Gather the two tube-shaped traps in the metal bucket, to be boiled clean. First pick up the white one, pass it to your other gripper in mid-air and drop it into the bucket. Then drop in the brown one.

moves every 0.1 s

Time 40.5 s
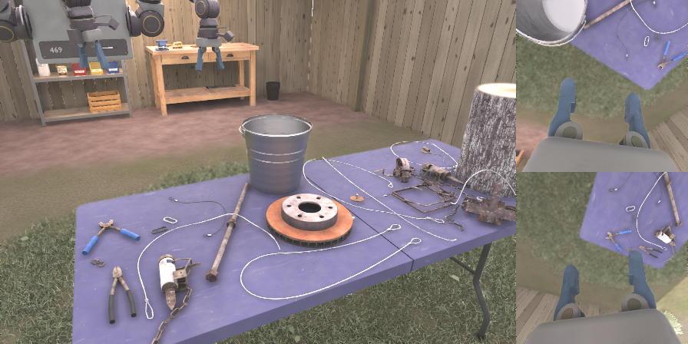C525 R383540510506600505588497453072e323463511 L458549556500600495425496434072e419450580

hold
B500500503
B500501509
B501501519
B501502529
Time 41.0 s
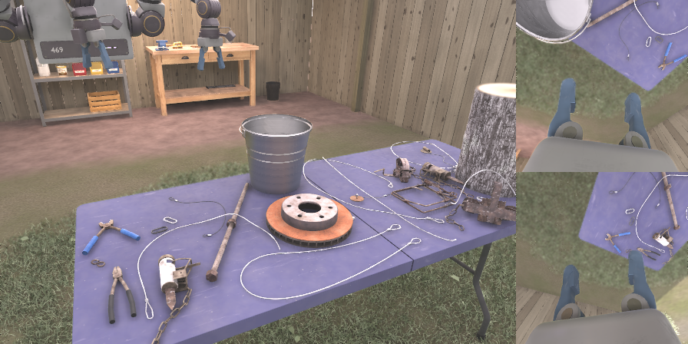C525 R386540511506600505590497456072e325463510 L460549560500600495427496432072e419450582

B501502539
B501503547
B502503555
B502504562
B502504569
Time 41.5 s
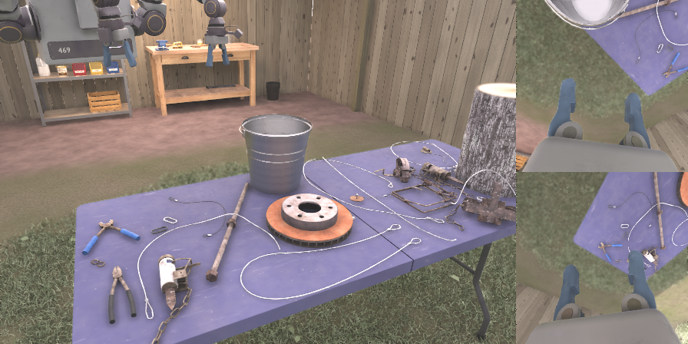C525 R398540518505600506596497471072e339463507 L463549579501600495439496421072e419450594

B502504575
B502505579
B502505582
B502505584
B503505585
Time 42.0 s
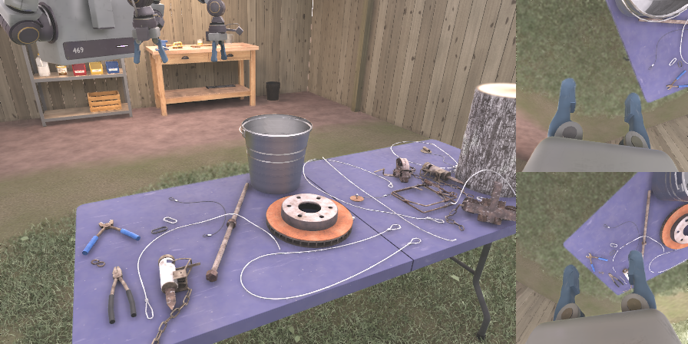C525 R417540537503600507600497503072e362463508 L460549615502600495467496406072e414450614

B503505585
B502505583
B502505581
B502505577
B502504572
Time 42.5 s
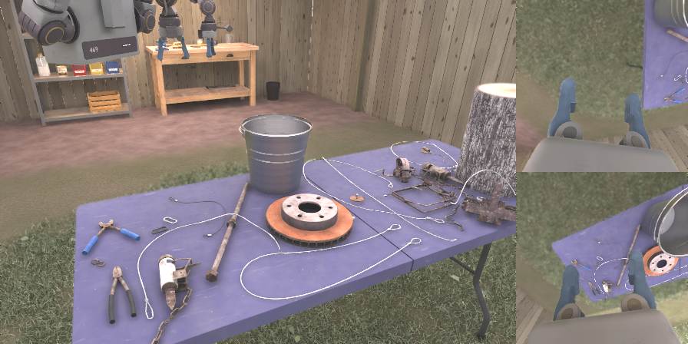C525 R429540560501600507595497532072e385463516 L448549647504600496496496400072e404450633

B502504566
B502504560
B502503552
B501502544
B501502535
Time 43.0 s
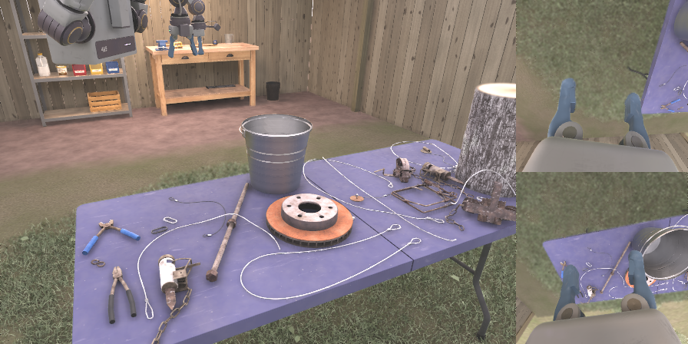C525 R433540576499600507587497549072e399463525 L434549665504600497516496401072e394450643

B501502525
B500501515
hold
hold
hold
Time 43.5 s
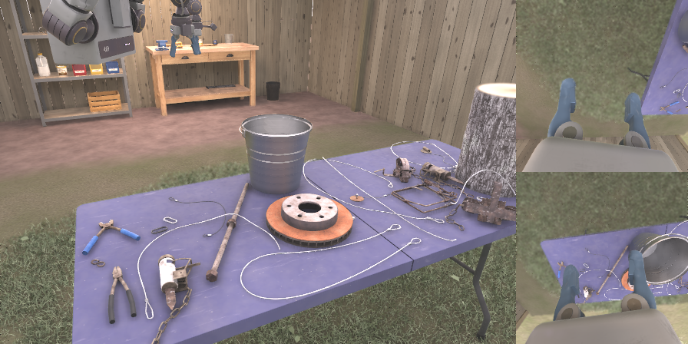C525 R433540579499600507585497553072e402463528 L431549668504600497519496402072e391450645

hold
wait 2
R500503500e500503500 L500503500e500503500
R500509500e500509500 L500509500e500509500
R500516500e500516500 L500516500e500516500
R500523500e500523500 L500523500e500523500
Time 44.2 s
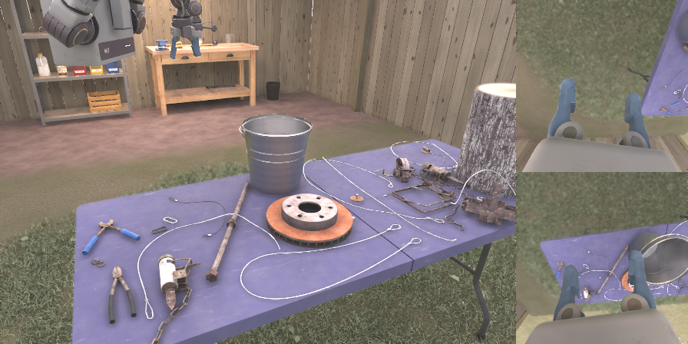C525 R434542579499600507585497553072e403465528 L431551668504600497519496402072e391452646

R500529500e501528500 L500529500e502527501
R500534500e502530500 L500534500e504530502
R500533500e502530500 L500533500e503530502
R500531500e501529500 L500531500e501529501
R500529500e500529500 L500529500e500529500
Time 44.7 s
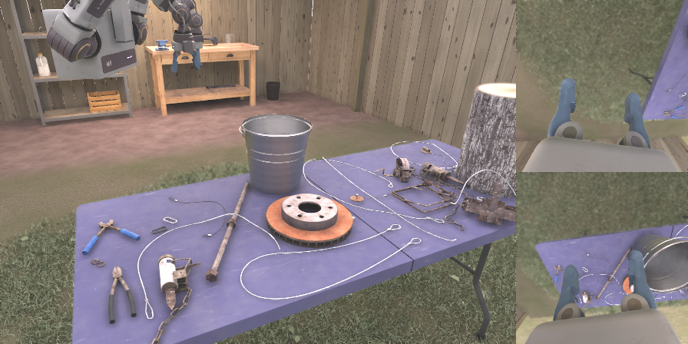C525 R434555579499600507585497553072e403476528 L431563668504600497519496402072e392463646

R500529500e500529500 L500529500e500529500
R500529500e500529500 L500529500e500529500
R500529500e500529500 L500529500e500529500
R500528500e500529500 L500528500e499529500
R500528500e500529500 L500528500e499529499
